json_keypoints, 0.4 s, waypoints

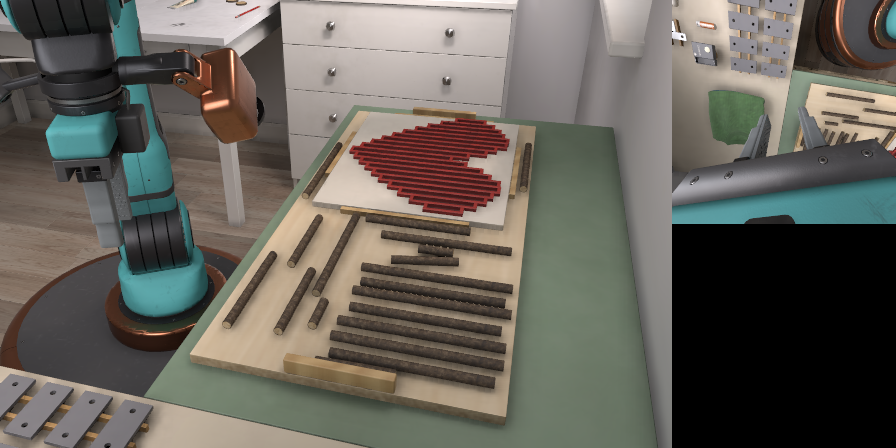R 184 -592 272, 0 0 -100, -3 100 0, 39. Camera 372 -1155 603, 4 85 -52, 100 -6 -2
{"arm": {"points": [184.3, -592.0, 392.5, 184.9, -621.5, 272.4, 183.0, -562.1, 272.5]}}

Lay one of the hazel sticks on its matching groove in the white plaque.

{"arm": {"points": [268.9, -526.2, 304.8, 279.9, -543.8, 184.7, 258.0, -508.1, 184.8]}}
